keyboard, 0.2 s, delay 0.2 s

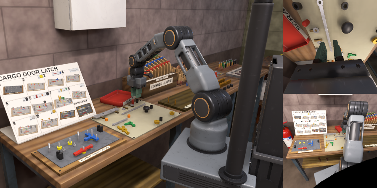R -13 469 1339, 0 100 0, 79 0 -62, 22. Base. Camera 562, 1 33 94, 100 -3 0

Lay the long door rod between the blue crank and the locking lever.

> d6 f18 w10
